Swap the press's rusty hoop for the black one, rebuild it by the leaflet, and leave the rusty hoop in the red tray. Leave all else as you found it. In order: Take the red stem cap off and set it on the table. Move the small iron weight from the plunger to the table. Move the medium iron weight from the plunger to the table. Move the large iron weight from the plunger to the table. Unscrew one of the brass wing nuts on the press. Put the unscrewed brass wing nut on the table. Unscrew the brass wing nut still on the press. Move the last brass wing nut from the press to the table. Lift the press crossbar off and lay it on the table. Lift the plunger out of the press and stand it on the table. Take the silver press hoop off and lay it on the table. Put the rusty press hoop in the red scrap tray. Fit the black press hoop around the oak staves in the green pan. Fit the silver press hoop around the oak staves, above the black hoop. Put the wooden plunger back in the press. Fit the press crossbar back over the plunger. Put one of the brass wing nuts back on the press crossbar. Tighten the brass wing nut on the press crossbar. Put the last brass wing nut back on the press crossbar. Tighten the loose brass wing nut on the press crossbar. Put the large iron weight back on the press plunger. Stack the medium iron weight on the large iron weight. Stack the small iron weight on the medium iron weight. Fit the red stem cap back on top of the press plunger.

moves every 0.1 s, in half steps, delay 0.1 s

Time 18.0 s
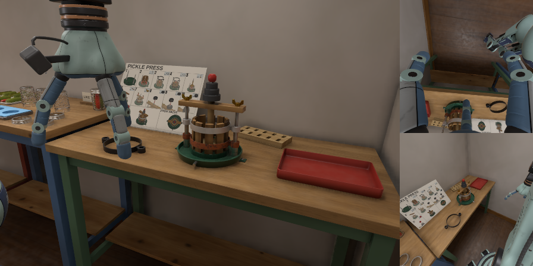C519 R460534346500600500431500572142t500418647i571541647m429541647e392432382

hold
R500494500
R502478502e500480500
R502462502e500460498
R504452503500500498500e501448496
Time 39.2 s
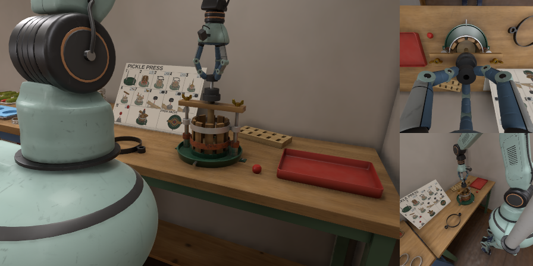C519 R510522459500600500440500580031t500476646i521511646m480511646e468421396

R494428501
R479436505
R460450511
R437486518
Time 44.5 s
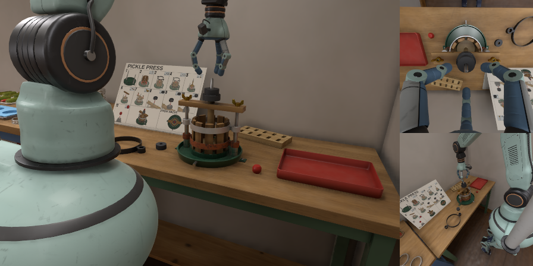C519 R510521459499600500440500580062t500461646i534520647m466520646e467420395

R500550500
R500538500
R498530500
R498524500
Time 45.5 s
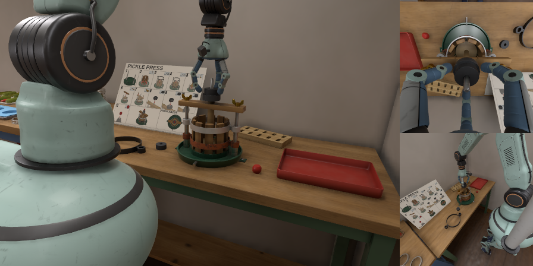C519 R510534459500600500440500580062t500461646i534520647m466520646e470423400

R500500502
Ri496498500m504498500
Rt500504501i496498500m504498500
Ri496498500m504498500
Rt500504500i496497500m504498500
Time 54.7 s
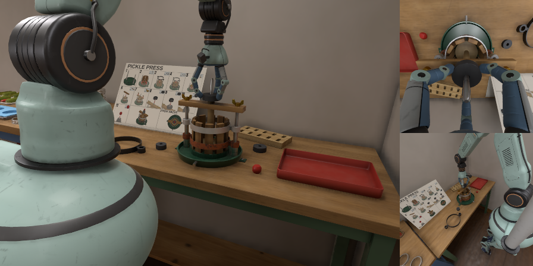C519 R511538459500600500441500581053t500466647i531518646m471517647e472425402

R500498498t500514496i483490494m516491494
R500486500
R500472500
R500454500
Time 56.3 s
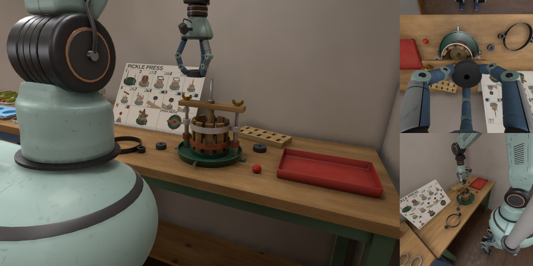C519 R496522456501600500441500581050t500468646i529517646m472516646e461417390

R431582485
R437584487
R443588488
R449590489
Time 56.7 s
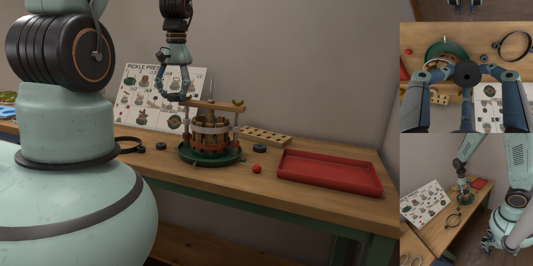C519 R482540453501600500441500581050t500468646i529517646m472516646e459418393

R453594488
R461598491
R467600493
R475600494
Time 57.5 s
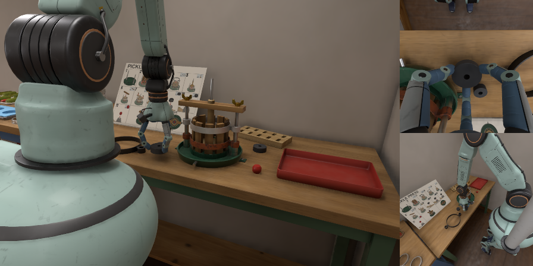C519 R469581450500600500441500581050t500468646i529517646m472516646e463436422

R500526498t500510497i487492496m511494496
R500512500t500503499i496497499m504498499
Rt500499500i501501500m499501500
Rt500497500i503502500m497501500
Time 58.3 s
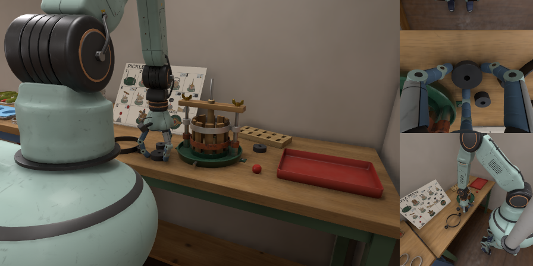C519 R469587450500600500441500581064t500460646i535520646m466519646e464441427

R500500500
hold
hold
R500486500
R500468500t500505500i495497500m505497500
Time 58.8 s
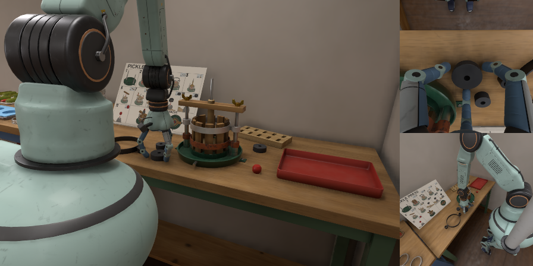C519 R469586450500600500441500581068t500458646i536521646m463521646e464441427

R500450500t500512500i490494500m510494500
R501440494500506500500i490495500
R507428477500522500500t500501500i498499500m501499500
R520420456500540500500t500505498i493496498m507496498
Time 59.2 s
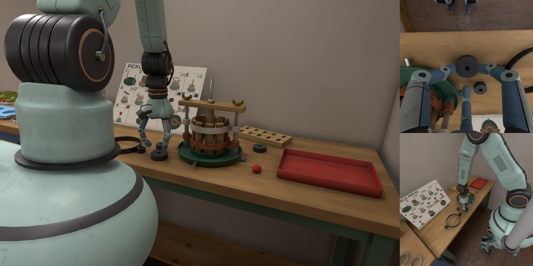C519 R469575449500600500444500583048t500469646i528516646m472516646e462434419

R534418442500556500500t500501500i499499500m501499500
R547420438498568502500t500507499i492496498m508496498
R562424446498578502500t500510497i489494496m511494496
R576426458498584500500t500500501i499500500m501500500
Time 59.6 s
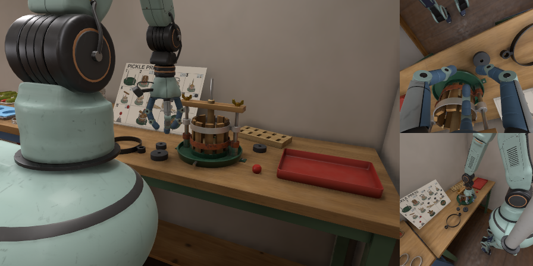C519 R477557437500600501485499599039t500472646i523514645m476514645e461421400

R586432473498588500500t500503499i496497499m505497499
R594438491498590500500t500495502i506503503m495503503
R600444510498592500500
R600452522498590500500
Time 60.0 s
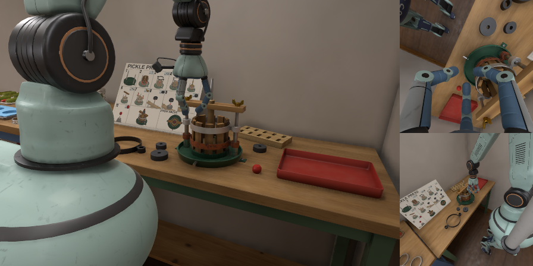C519 R496543432499600501550500587034t500474645i521512645m479512645e462416386

R600460536498586498500t500499501
R599466546498580498500
R594476553500570498500
R587486556500560498500
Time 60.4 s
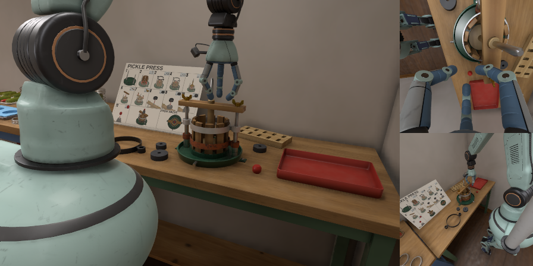C519 R518534441500600500591500541040t500471647i524514646m476514646e469419390

R566500547500542500500
R542512534500526498500
R520510519500512498500
hold
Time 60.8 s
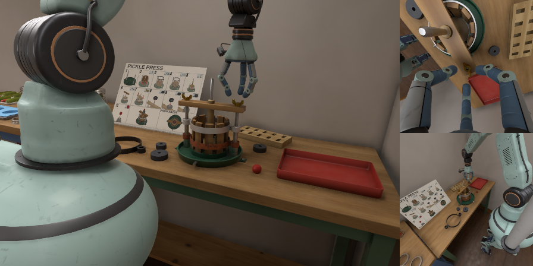C519 R531535450500600499599500514040t500471647i524514646m476514646e479426398

R500500500
hold
hold
R509502493
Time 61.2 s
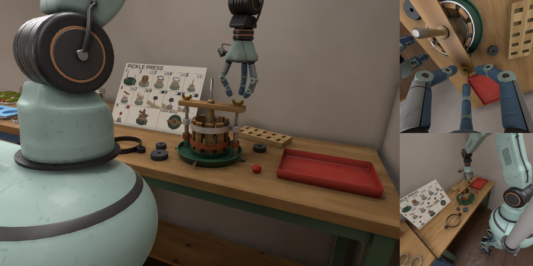C519 R531535450500600500599500513040t500471647i524514646m476514646e480426399

R520504485502502500500
R527506481
R525510483500500500500
R514522490
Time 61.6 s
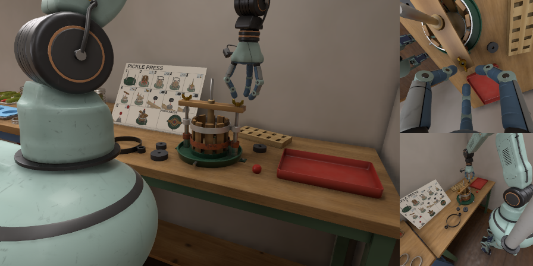C519 R535536447500600501599500512040t500471647i524514646m476514646e481427398

R506532499
R518526502
R532512504
R532504515
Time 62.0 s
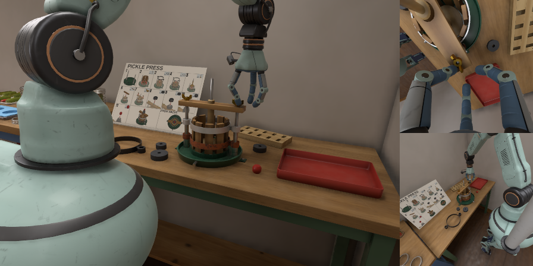C519 R539541447500600500599500513040t500471647i524514646m476514646e485429400

R523502527
R505500537
R489498537
R474498529t500502499
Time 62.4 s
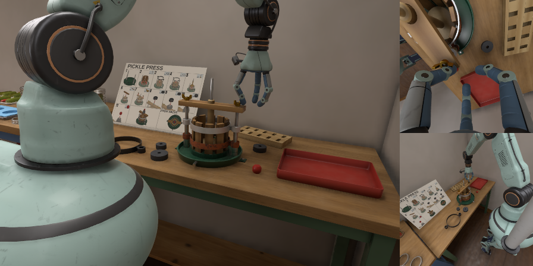C519 R542541452500600500599500513040t500472647i524514646m476514646e488433403

R462500515
R460502495t500498500
R467500477t500496501
R485500466t500495502
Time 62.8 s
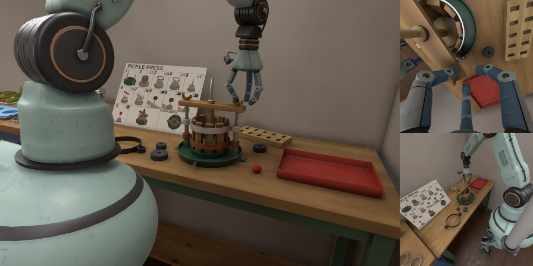C519 R535541454500600500599500513038t500476645i524514646m476514646e485431404

R501500460t500494502
R519502464t500496502
R532500476
R537500495
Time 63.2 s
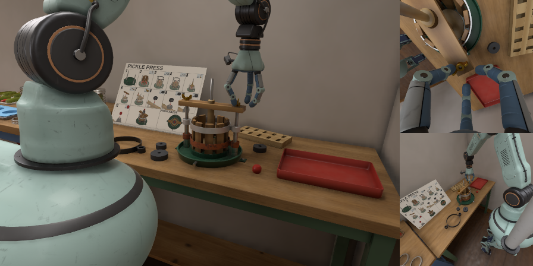C519 R536541447500600501599500512043t500467648i524514646m476514646e484429400

R535500513t500504499
R524500528t500506498
R509500538t500507498
R488500541
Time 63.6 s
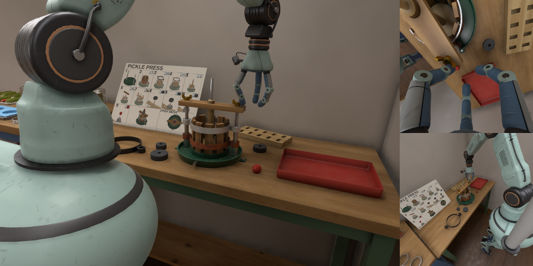C519 R542541450500600500599500513042t500469647i524514646m476514646e488432402

R474500531t500503499
R464500513
R462500495t500498501
R468500480t500496501
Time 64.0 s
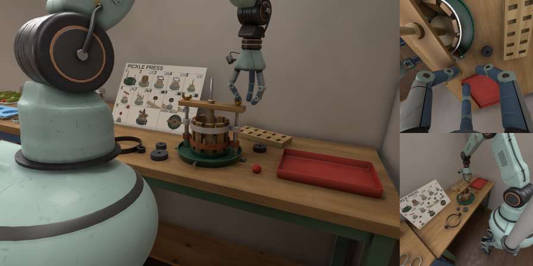C519 R537541455500600500599500513037t500476645i524514646m476514646e486432404

R480500467t500495502
R499500460t500494502
R518502460t500494502
R532502476
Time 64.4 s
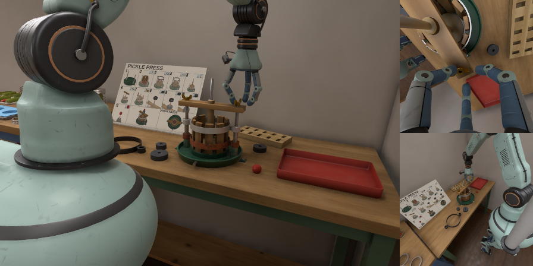C519 R535541449500600501599500512041t500470647i524514646m476514646e483429401

R539500495
R534500515t500503499
R524500528t500506499
R509500538t500507498
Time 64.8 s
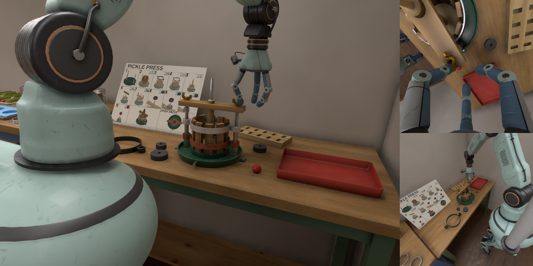C519 R542541448500600500599500513044t500466648i524514646m476514646e487431401

R490500541t500507499
R476500531t500504499
R464502515
R462502495
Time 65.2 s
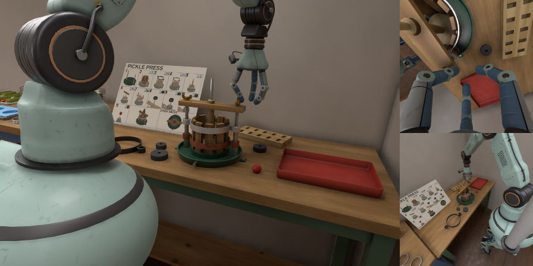C519 R539540455500600500599500513038t500476646i524514646m476514646e487433404

R466500479t500496501
R482500467t500494502
R497500459t500493502
R517502462t500494502
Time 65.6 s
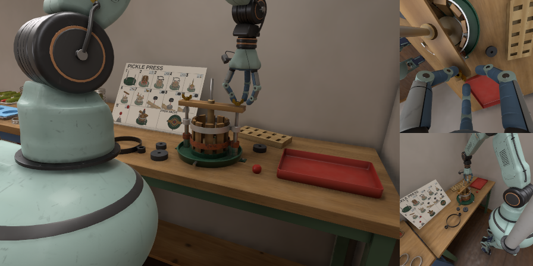C519 R534540451500600501599500512040t500473646i524514646m476514646e483429402

R534502474
R539500493
R537500511t500503499
R524500528t500506498
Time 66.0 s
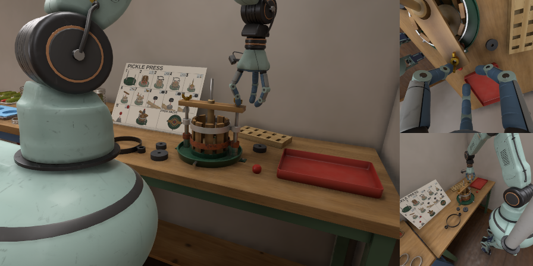C519 R540540447500600500599500513045t500465648i524514646m476514646e486430400

R511500538t500507498
R490500541t500507498
R475500533t500504499
R464500513
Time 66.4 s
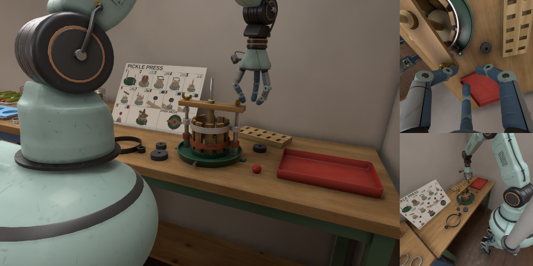C519 R541540454500600500599500513039t500474645i524514646m476514646e488433404

R462500495t500498501
R468500480t500496502
R476500468t500494502
R477502473t500493502
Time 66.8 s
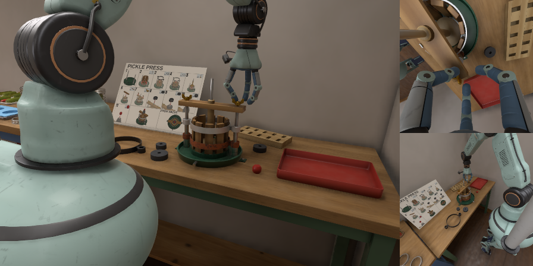C519 R534540453500600501599500513037t500476645i524514646m476514646e484430403

R478506481t500494502
R487504492t500496501
Rt500499500
Rt500502499
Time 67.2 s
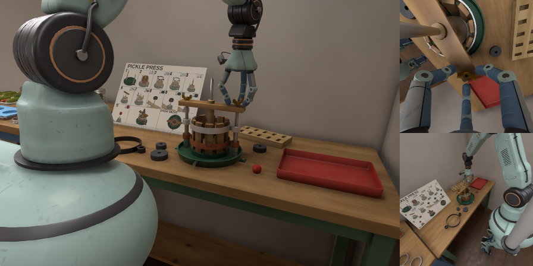C519 R530541449500600501599500513042t500469647i524514646m476514646e481428400

hold
hold
R500502500500540500500t500505500i496498500m503498500
R500502500500574500500
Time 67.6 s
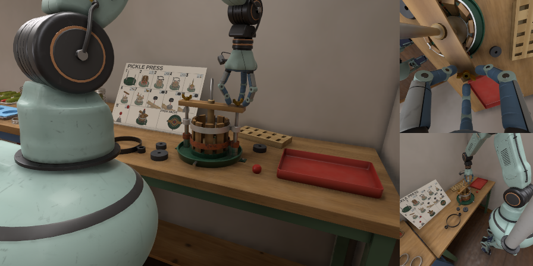C519 R531541449500600500600500509041t500471646i524514646m476514646e481428400

R500502500500554500500t500505500m503498500
R500500500500520500500t500505500i496498500m503498500
Rt500505500i496498500m503498500
R500500500500500500500t500505500i501500500m503498500
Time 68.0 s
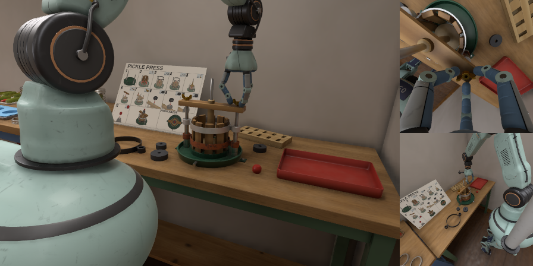C519 R531541449500600500597500476030t500478647i521512647m480512646e481428400

Rt500505500i501501500m504498500
Rt500505500
Rt500505500m504498500
Rt500503500m504498500
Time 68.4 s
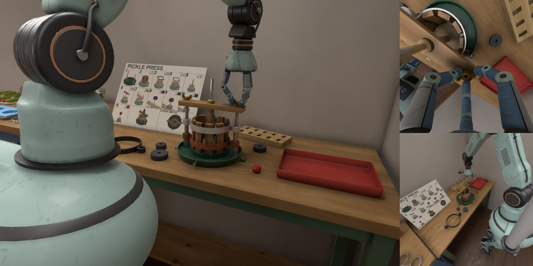C519 R531541449500600500597500476024t500484647i522512647m483510646e481428400

Rt500499500
R500500500500492500500m504498501
R502500500500454500500
R500500500500414500500m504497500
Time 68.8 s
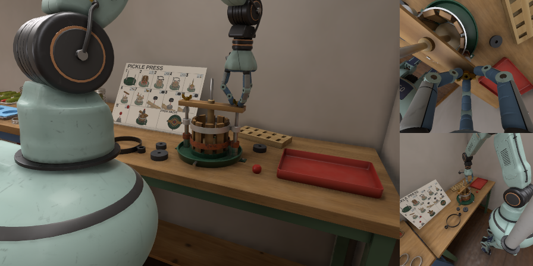C519 R531541450500600500599500483022t500483647i521513647m487508647e481428400

R500500500500394500500m506497500
R500500498500390500500t500506498i494497498m506496497
R500502498500390500500t500510495i489493495m511493492
R500502498500388500500t500514494i485491493m515490489
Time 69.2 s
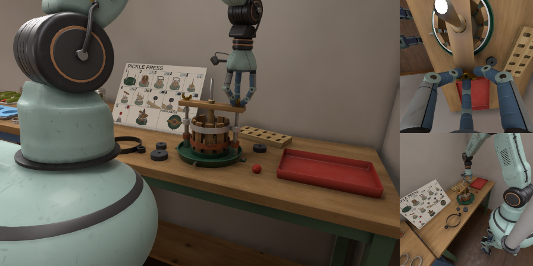C519 R531541450500600500582500557019t500484647i520512646m490507648e481428401

R500500500500388498500t500512494
R500498500500390498500i491498497m515488490
R500498500500390500500i493501498
R500498500500390500500i492502498
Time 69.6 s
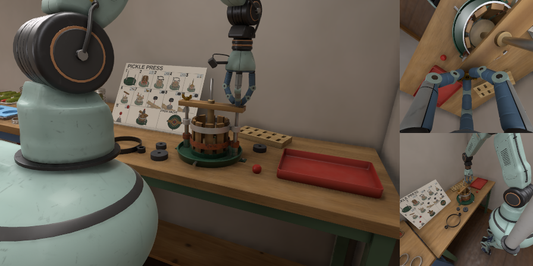C519 R531541449501600500512500599012t500487645i515506644m490507647e481428400

R500498500500390500500
R500498500500388500500
R500500500500388500500m514488490
R500500500500390500500
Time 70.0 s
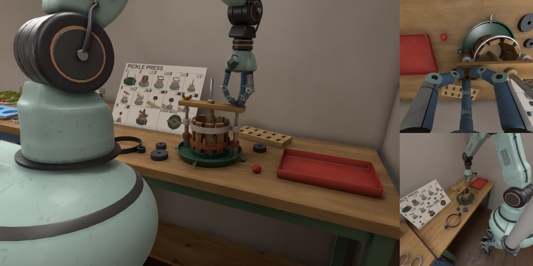C519 R531541450500600500434500575012t500487645i514507644m489506647e481428400

R498500500500390500500i492501497m515487489
R498500500500390500500
R498500500500388500500
R498498498500396498500
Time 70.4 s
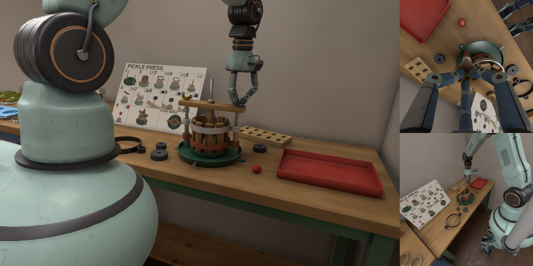C519 R531541450500600500400500503011t500488645i514507644m488504647e482428401

R498490498500436498500t499508496i493502498m517490489
R498482498500478500500
R500474498t499506498i496502500m516492491
R502472500t499503498i499503500m513494492
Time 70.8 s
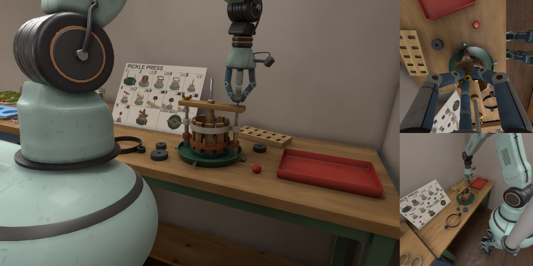C519 R530539449500600500407500464011t500488645i513508644m488504647e481427400

R500482500t499503499i498503500m514493492
R500494500t499503498m515492490
Rt499503499m516491490
hold
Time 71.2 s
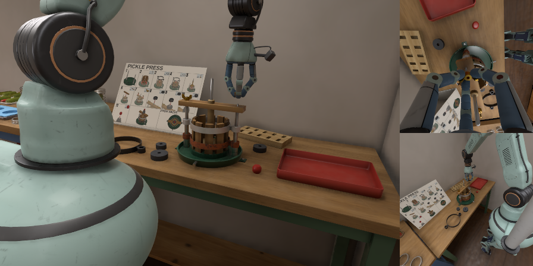C519 R531535449500600500407500465012t500488645i515509645m488505646e479426398

Rt499503499m514492491
hold
R496498499
R483488494500502500500t499503498i496503499m515491490
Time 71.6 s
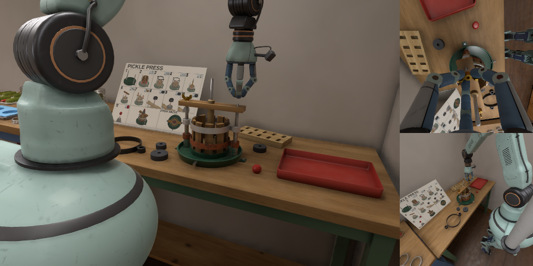C519 R531535449500600500406500465012t500488645i515509645m488505646e479426399

R463476487500506500500
R432474483500514500500
R407480483500520500500t499503499m515492491
R394488492500524500500t499503499
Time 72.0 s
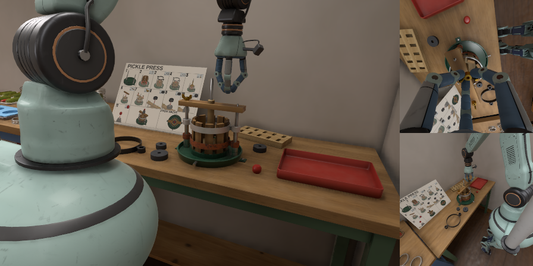C519 R520531447501600501404501472012t500488645i515509645m488505646e473422394

R391496503500526502500t499505498i494502498m517491489
R391504517500528502500t499506497i492501497m518490488
R395512530500530502500t499506497
R399522545500534502500t499506497
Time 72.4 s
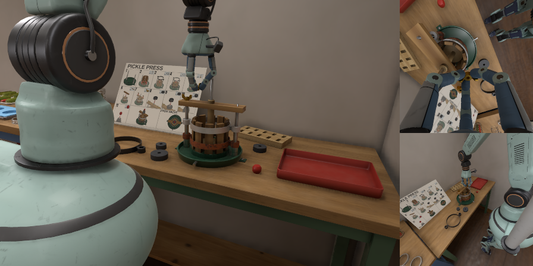C519 R496531448501600501400501492011t500489645i514509644m489505646e462417388

R406530556500534502500t499505498m518491489
R416538565500534502500t499505498
R426546571500536502500t499505498
R437554576500536502500t499505497m518491488
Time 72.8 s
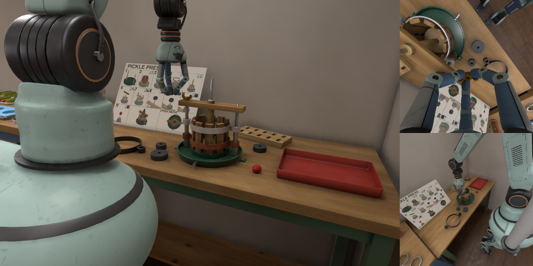C519 R477538460501600500402501517011t500489645i514509644m489505646e458419396

R445560579502534502500t499505497i492502498
R453570578502532502500t499505497
R461576575502532500500t499505498m519490488
R470586571502530500500t499505498
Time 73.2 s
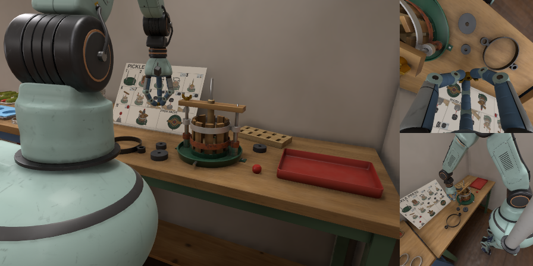C519 R465551477500600500409500542011t500489644i514509644m489505646e457428413

R477594562502528500500t499505498
R488600547502524500500t499505498
R493602535502520500500t499504498
R497594522502514500500t499504498
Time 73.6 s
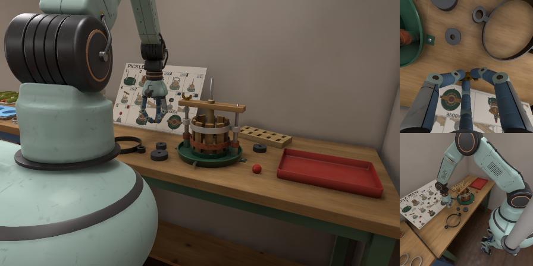C519 R461571489501600500419500559011t500489645i514509644m489505646e456442430

R499576510502508500500t499505498
R500552502t499505498
R502532500t499503498i495501498m515493491
R502516498t500501499i498500499m505497497
